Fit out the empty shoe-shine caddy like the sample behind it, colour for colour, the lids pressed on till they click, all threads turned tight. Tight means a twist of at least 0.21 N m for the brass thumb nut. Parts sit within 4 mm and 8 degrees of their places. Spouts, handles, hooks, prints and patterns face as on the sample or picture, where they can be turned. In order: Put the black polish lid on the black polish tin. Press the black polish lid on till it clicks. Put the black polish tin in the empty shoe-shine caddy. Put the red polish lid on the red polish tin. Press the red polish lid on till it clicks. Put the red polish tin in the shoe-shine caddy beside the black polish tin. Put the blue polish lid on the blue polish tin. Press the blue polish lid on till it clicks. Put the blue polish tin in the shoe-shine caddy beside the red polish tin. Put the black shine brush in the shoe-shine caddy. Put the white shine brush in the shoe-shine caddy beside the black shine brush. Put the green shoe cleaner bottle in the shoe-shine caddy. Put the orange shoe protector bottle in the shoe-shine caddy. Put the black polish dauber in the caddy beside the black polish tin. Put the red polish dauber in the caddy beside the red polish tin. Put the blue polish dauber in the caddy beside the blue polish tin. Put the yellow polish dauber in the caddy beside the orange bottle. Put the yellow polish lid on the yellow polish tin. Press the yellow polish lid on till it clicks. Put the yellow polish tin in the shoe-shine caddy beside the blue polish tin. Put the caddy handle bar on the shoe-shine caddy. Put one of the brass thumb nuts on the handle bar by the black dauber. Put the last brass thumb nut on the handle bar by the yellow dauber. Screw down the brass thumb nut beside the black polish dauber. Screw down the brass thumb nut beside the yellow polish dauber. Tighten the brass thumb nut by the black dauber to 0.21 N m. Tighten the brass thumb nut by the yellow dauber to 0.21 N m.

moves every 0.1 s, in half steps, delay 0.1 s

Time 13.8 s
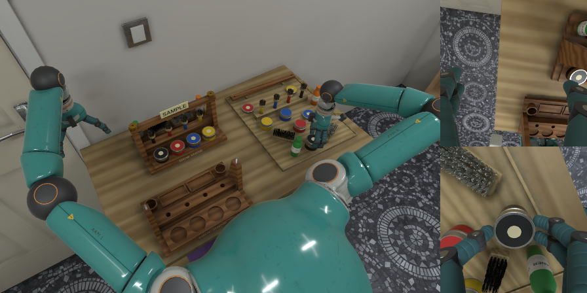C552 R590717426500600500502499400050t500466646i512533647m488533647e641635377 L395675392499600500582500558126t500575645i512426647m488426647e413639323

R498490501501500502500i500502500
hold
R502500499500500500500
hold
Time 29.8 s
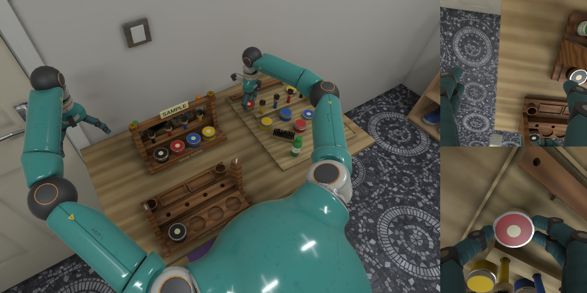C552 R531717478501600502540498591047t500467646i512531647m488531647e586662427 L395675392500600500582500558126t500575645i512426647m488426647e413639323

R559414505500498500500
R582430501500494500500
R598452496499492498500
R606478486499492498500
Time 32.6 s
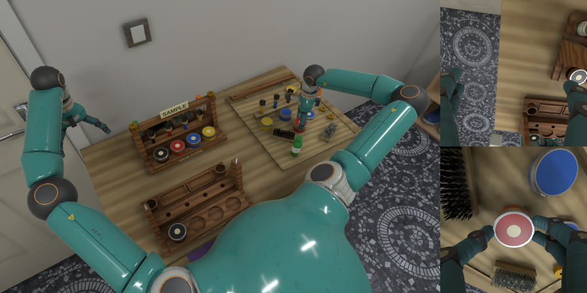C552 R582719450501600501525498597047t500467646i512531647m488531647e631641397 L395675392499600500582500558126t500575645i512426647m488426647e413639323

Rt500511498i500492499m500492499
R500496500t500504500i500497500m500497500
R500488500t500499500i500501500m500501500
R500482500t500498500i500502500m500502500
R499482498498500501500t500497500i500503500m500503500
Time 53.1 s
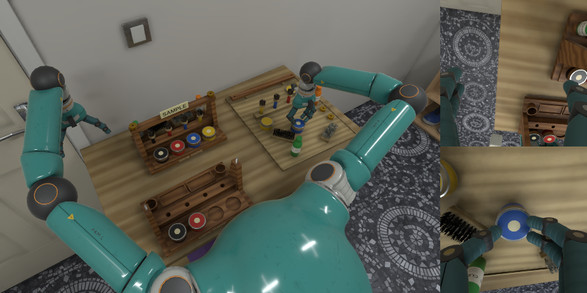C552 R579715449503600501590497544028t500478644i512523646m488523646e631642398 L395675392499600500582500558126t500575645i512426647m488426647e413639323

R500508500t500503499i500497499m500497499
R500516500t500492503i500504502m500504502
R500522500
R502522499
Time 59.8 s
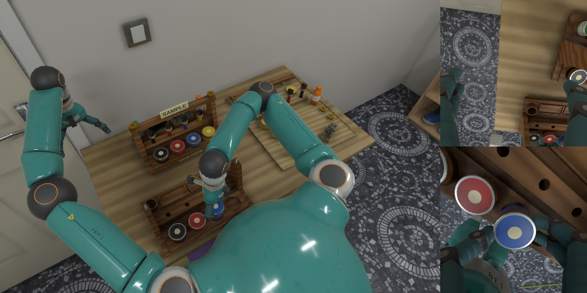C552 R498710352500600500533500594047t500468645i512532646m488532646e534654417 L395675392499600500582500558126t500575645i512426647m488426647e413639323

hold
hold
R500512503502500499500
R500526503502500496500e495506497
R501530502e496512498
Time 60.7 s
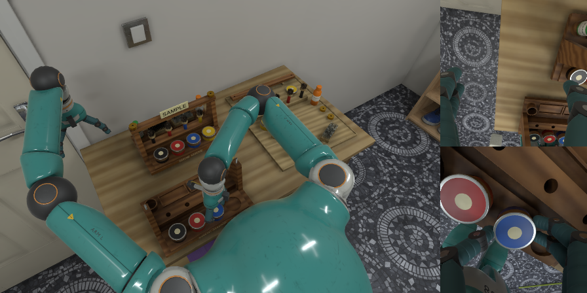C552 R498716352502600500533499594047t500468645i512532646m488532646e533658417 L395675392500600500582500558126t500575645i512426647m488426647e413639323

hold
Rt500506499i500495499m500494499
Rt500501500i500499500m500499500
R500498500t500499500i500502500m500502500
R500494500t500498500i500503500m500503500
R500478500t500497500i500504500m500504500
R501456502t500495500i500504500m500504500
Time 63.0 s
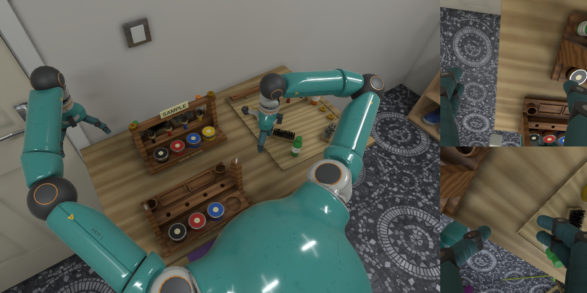C552 R538692404500600500531500595059t500461645i512538646m488538646e611647416 L395675392500600500582500558126t500575645i512426647m488426647e413639323

R572548591
R569546591
R564544585
R558540574
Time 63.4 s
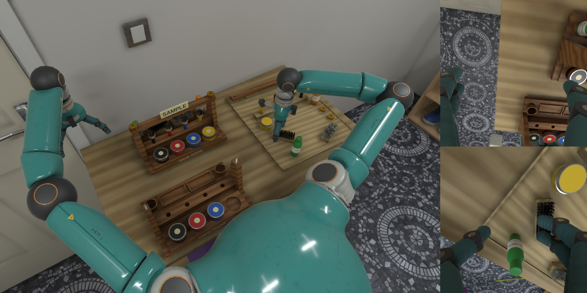C552 R555704426500600500532500595059t500461645i512538646m488538646e626644404 L395675392500600500582500558126t500575645i512426647m488426647e413639323

R545530556
R531520539
R514510520
R505502506500498500500
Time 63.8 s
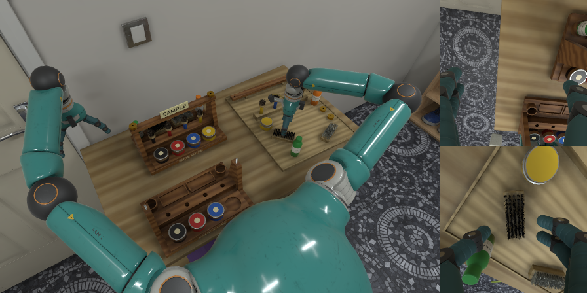C552 R564710437500600500531500595059t500461645i512538646m488538646e629643401 L395675392500600500582500558126t500575645i512426647m488426647e413639323

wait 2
R499500498
hold
R499500498
R499500498
hold
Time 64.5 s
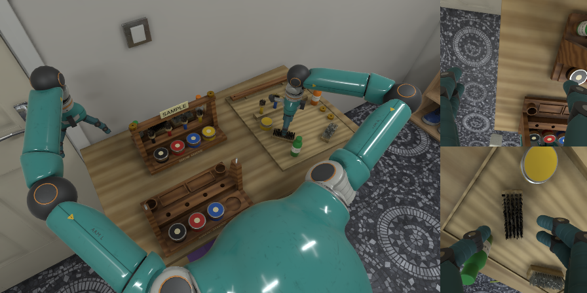C552 R564710437500600500531500595059t500461645i512538646m488538646e629643400 L395675392499600500582500558126t500575645i512426647m488426647e413639323

hold
R502518499500502500500t500504500i500496500m500496500
R503536497t500505500i500495500m500495500
R503550497t500505500
R502552499t500505500i500495500m500495500
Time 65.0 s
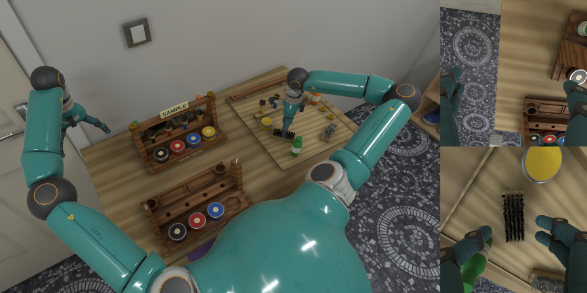C552 R564713436500600500531500595054t500464645i512535646m488535646e629643401 L395675392499600500582500558126t500575645i512426647m488426647e413639323

R500544500t500501500i500499500m500499500
R500532500t500504500i500497500m500496500
R500516500t500502500
Rt500504500i500497500
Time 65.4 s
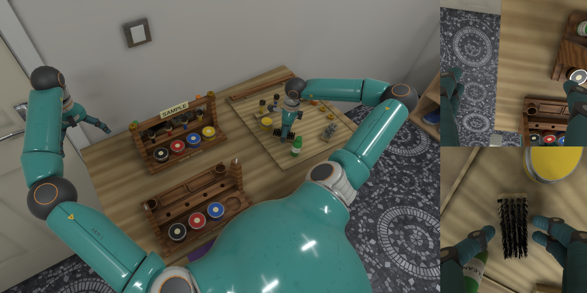C552 R564723436500600500531500595047t500468645i512532646m488532646e628645402 L395675392499600500582500558126t500575645i512426647m488426647e413639323

Rt500501500i500499500m500499500
hold
Rt500499500
hold
hold
R501500502
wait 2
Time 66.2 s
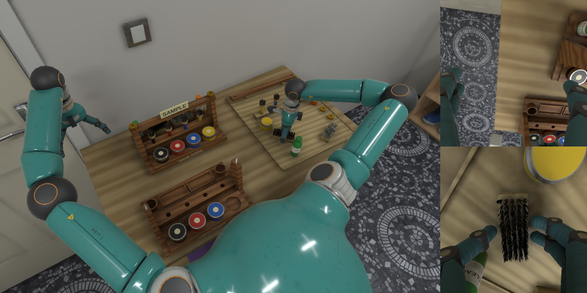C552 R564723436500600500531500595043t500470645i512530646m488530647e628645402 L395675392499600500582500558126t500575645i512426647m488426647e413639323

hold
R500502500t500505500i500495500m500495500
R500504500
Rt500505500m500495500
Rt500505500i500496500m500495500
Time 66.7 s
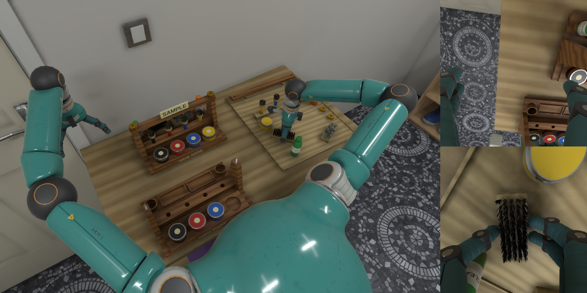C552 R565724436500600500531500595035t500474645i512526646m488526646e628645402 L395675392499600500582500558126t500575645i512426647m488426647e413639323

Rt500499500i500495500m500499500
Rt500502500i500499500m500499500
Rt500507498i500496499m500495499
Rt500513496i500493498m500491498
R500498500t500514495i500491497m500490497
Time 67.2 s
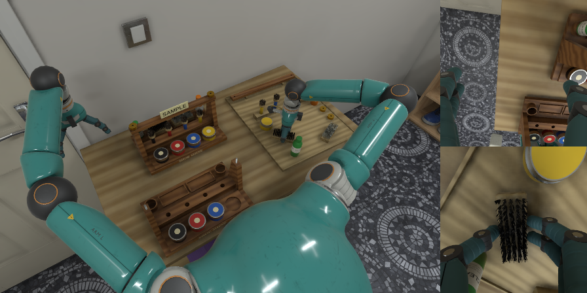C552 R565724436500600500531500595033t500474646i512524647m488525647e628645402 L395675392499600500582500558126t500575645i512426647m488426647e413639323

R500492500t500514496i500490497m500489497
R493476498t500513496
R479462491500498500500
R449458477500494500500
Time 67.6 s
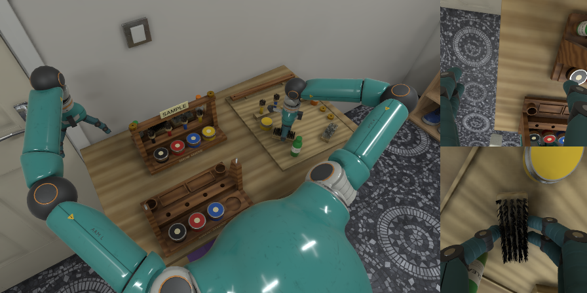C552 R564721436500600500531500595031t500476645i512524646m488524647e628645402 L395675392499600500582500558126t500575645i512426647m488426647e413639323

R418460465500488500500
R396472454500482500500e440536559
R385484448500478500500e422540566
R384490443500476500500e405538564
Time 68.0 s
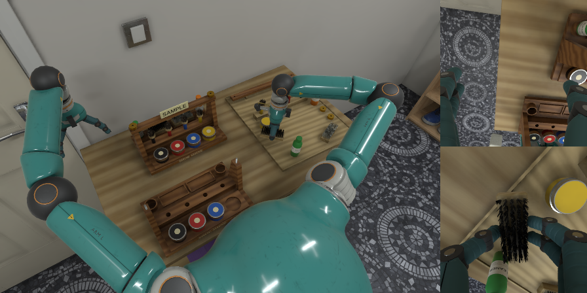C552 R549713430500600500523500597031t500476645i512524646m488524647e621650410 L395675392499600500582500558126t500575645i512426647m488426647e413639323

R386492439500472500500e396540559
R389492437500470500500e385536550
R389494434500470500500e379528539
R391494433500470500500
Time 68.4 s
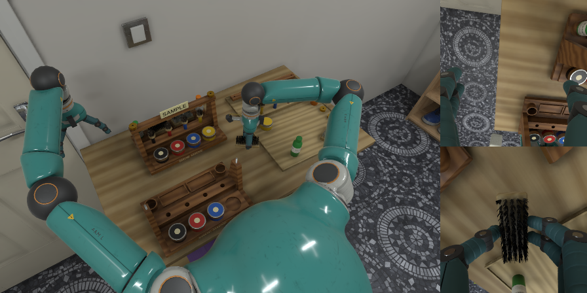C552 R524711417500600500503500600031t500476645i512524646m488524647e598658423 L395675392499600500582500558126t500575645i512426647m488426647e413639323

R394494430498468501500
R396494426498468501500
R397492425500468500500
R397492422500470500500
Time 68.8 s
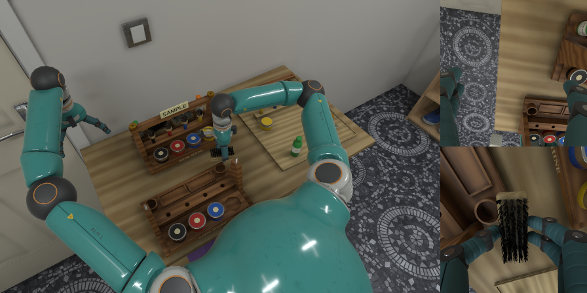C552 R504710405500600500483500598031t500476645i512524646m488524647e571662428 L395675392499600500582500558126t500575645i512426647m488426647e413639323

R400494419501472502500e376494471
R403496417500472503500
R406498417498476501500
R413504422500480500500
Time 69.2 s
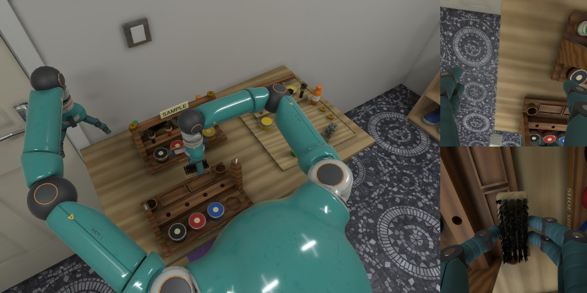C552 R479709386500600500459500591031t500476645i512524646m488524647e543662422 L395675392500600500582500558126t500575645i512426647m488426647e413639323

R424518428501484502500
R450528450500490503500
R475532474
R491522492
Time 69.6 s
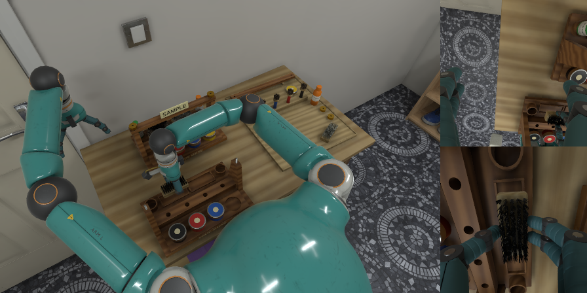C552 R463712371500600500448500586031t500476645i512524646m488524647e525663412 L395675392500600500582500558126t500575645i512426647m488426647e413639323

hold
R500500500
hold
R500502500
R501512502499498498500
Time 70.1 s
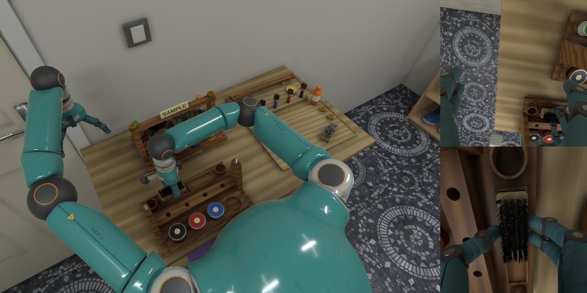C552 R462715370500600500448500586031t500476645i512524646m488524647e524665412 L395675392499600500582500558126t500575645i512426647m488426647e413639323

R504522502497498500500
R503524500
R500520500
R500512500
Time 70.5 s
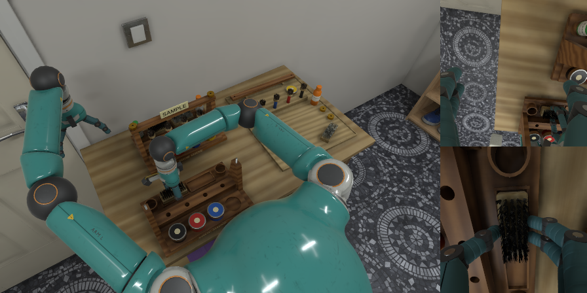C552 R463718370500600499448501585031t500476645i512524646m488524647e525667412 L395675392500600500582500558126t500575645i512426647m488426647e413639323

hold
hold
hold
Rt500509498i500492498m500492498
R498502501t500503499i500497499m500497499
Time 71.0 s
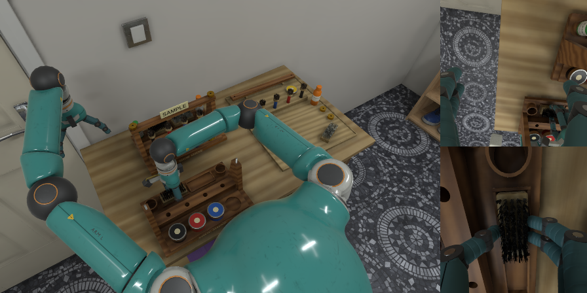C552 R462720370499600499448501585031t500476645i512524646m488524647e525668412 L395675392499600500582500558126t500575645i512426647m488426647e413639323

R498500501t500499500i500501500m500501500
R498496501t500498500i500502500m500502500
R501478502t500498500i500503500m500503500
R508460506500502500500
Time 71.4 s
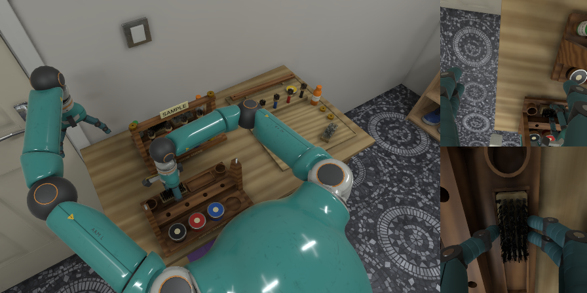C552 R462719371500600499448501585035t500473645i512526646m488526647e525668412 L395675392500600500582500558126t500575645i512426647m488426647e413639323

R526448525500510500500i500501500
R549444545500518500500t500499500
R571458563499530498500
R585478572499538498500
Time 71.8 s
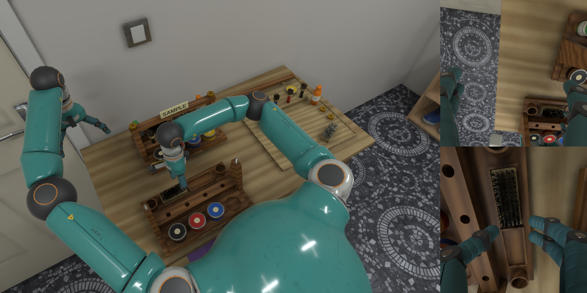C552 R468710376499600499454501589038t500472645i512527646m488527647e531663416 L395675392500600500582500558126t500575645i512426647m488426647e413639323

R593494576500546500500
R594500575500552500500
R598502572500556500500
R598502569499560498500e620486519
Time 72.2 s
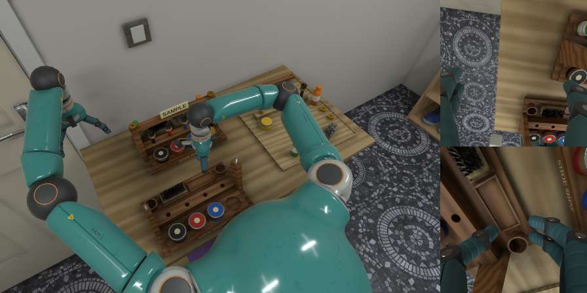C552 R490707393499600499490501600038t500472645i512527646m488527647e553662426 L395675392500600500582500558126t500575645i512426647m488426647e413639323

R599502568499564498500
R601502564500566500500
R603502563502568499500
R604502561502570499500
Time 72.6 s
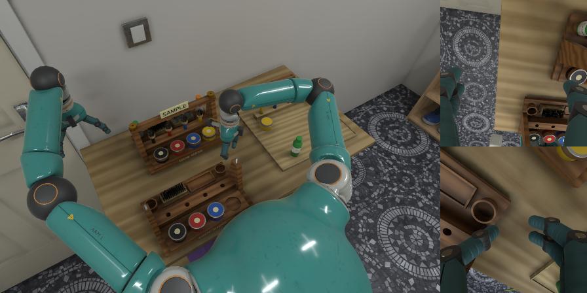C552 R512708407498600499538501593038t500472645i512527646m488527647e581659427 L395675392500600500582500558126t500575645i512426647m488426647e413639323

R607502559500572500500
R609502555500572500500
R609502552499572498500
R609502549500572497500
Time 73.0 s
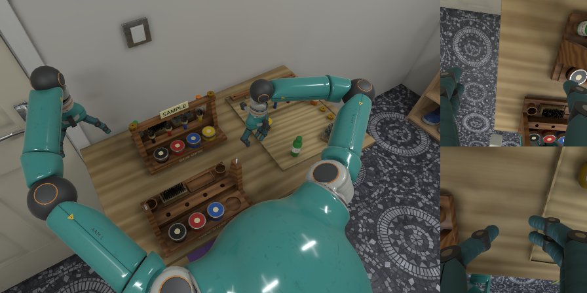C552 R535708419498600500580502560038t500472645i512527646m488527647e608654419 L395675392500600500582500558126t500575645i512426647m488426647e413639323

R611502548502570499500
R611502545502568499500
R614502542500566500500
R616502541500564500500e552458422
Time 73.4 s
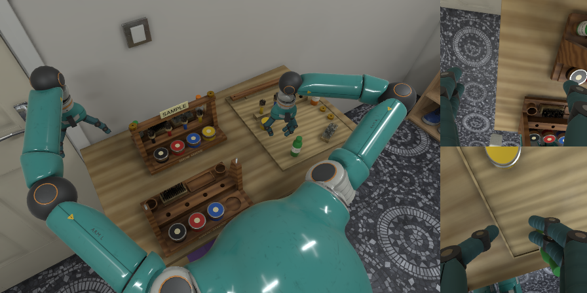C552 R559709428499600500599501512038t500472645i512527646m488527647e627644403 L395675392500600500582500558126t500575645i512426647m488426647e413639323

R616502535499562498500e543466427
R616502533499558498500e534470435
R617502530502552499500
R615502528502548499500
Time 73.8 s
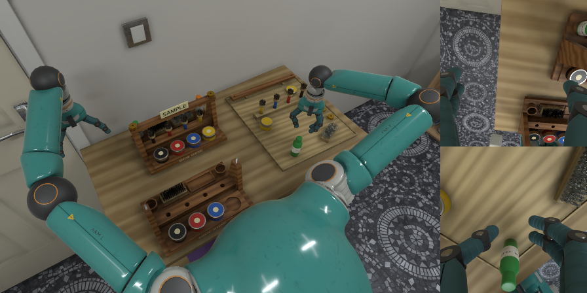C552 R584709436499600500594501467038t500472645i512527646m488527647e636636387 L395675392500600500582500558126t500575645i512426647m488426647e413639323

R609504523499540498500
R598502520499532498500
R575502515500522497500
R552500509502514499500
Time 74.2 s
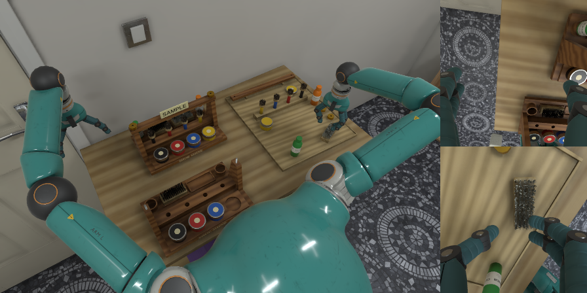C552 R604710440499600500583500444038t500472645i512527646m488527647e639631377 L395675392500600500582500558126t500575645i512426647m488426647e413639323

R525500502
hold
hold
R498500501
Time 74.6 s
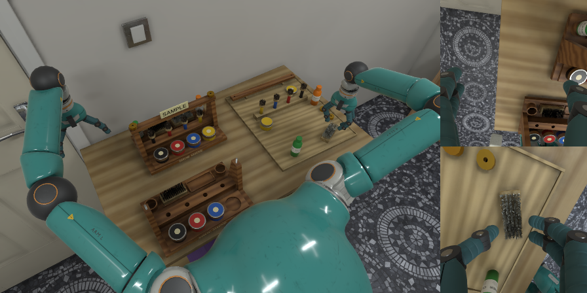C552 R611710441500600500579500439038t500472645i512527646m488527647e639630375 L395675392500600500582500558126t500575645i512426647m488426647e413639323

R498504501t500497500i500502500m500502500e503508503
R497518500500498500500
R496534498500496500500t500498500i500502500
R496546498
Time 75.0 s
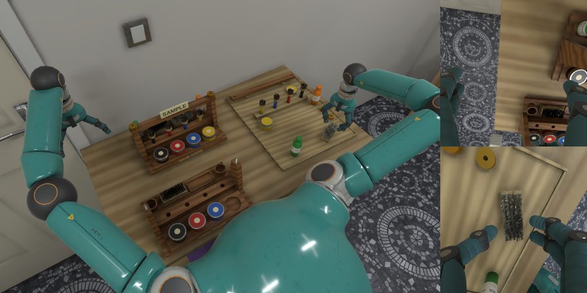C552 R610712441500600500580500439042t500470645i512529646m488529647e640631376 L395675392499600500582500558126t500575645i512426647m488426647e413639323

R497552500500498500500
R500544500
R500532500
R500516500
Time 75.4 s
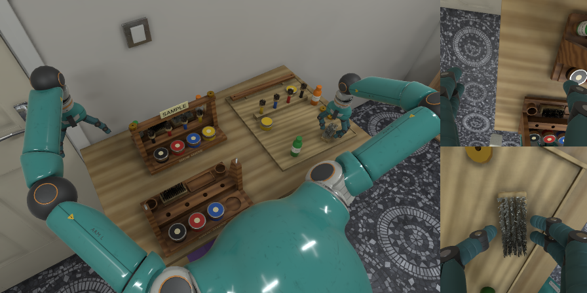C552 R610722441500600500580500440043t500469645i512529647m488529647e639632379 L395675392499600500582500558126t500575645i512426647m488426647e413639323

hold
hold
R500502500t500504500i500496500m500496500
R500504500t500505500i500495500m500495500
Rt500505500m500495500
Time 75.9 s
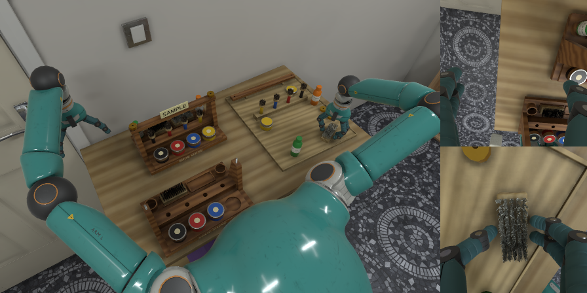C552 R610723441500600500580500440041t500470645i512529646m488529647e639632380 L395675392499600500582500558126t500575645i512426647m488426647e413639323

Rt500505500i500495500m500495500
Rt500501500i500495500m500495500
Rt500503499i500498499m500498499
Rt500508497i500495498m500495498
Rt500514495i500492497m500492497
R500498500t500514496i500491498m500491498
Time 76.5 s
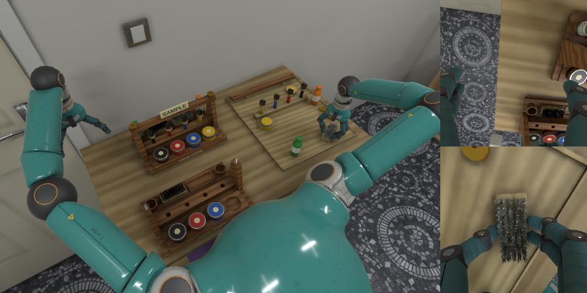C552 R610724441500600500580500440032t500474645i512524646m488524646e638632380 L395675392499600500582500558126t500575645i512426647m488426647e413639323

R500492500m500490497
R497474500
R492456499i500490497
R471438496499502498500e504498489
